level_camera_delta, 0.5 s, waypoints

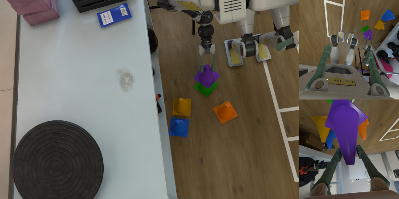R 133 1772 801, 3 70 -72, 100 0 4, 50. L 475 1232 656, -5 96 28, -99 -1 -15, 124. Camera 2087, -13 94 32, 99 14 0

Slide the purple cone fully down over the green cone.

R498615500501501500492 L500500500
